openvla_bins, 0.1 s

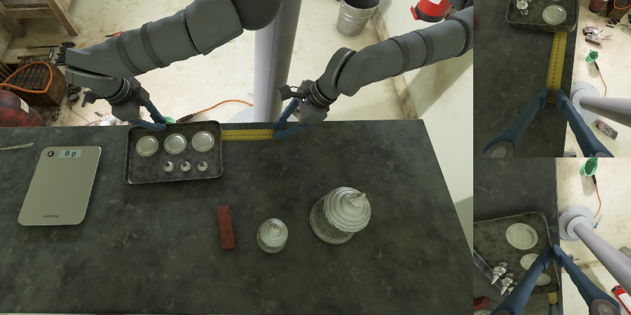R -216 -94 750, 28 31 91, -7 -94 34, 2. L 116 -75 749, -44 40 81, -1 -90 44, 12. Camera 1523, -4 -44 -90

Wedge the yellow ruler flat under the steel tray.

128 128 128 128 128 128 0 113 129 128 128 128 128 25
